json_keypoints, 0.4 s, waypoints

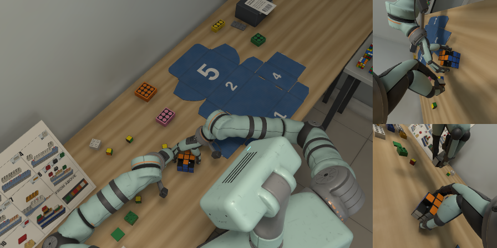R 469 -34 34, -15 12 -98, 61 79 1, 66, tips 12 0 105, 20 78 105, 5 79 106. L 469 57 102, 31 13 -94, -37 93 0, 7, tips 14 -24 104, 13 -51 105, 6 -38 52. Base. Camera -49 246 1185, 47 -26 -84, -49 -87 -1
{"right": {"points": [487.4, -48.7, 151.9, 443.4, -68.0, 33.8, 495.6, 0.2, 34.5], "thumb": [12.5, 0.1, 104.6], "index": [20.3, 78.3, 105.4], "middle": [5.5, 78.8, 105.6]}, "left": {"points": [431.1, 42.3, 215.4, 463.5, 69.9, 102.4, 473.6, 44.8, 102.4], "thumb": [14.0, -24.5, 104.1], "index": [13.1, -50.6, 104.9], "middle": [5.7, -37.8, 52.3]}, "base": [0.0, 0.0, 0.000]}

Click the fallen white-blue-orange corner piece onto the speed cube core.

{"right": {"points": [527.4, -78.1, 129.0, 444.8, -69.2, 32.1, 497.6, -0.5, 32.2], "thumb": [12.6, -0.7, 104.8], "index": [20.5, 78.3, 105.4], "middle": [5.9, 79.5, 105.6]}, "left": {"points": [431.5, 43.2, 215.4, 465.2, 67.5, 102.4, 472.7, 49.0, 102.4], "thumb": [15.0, -34.9, 101.1], "index": [15.0, -40.8, 102.0], "middle": [5.7, -36.8, 53.1]}, "base": [0.0, -0.1, 0.000]}
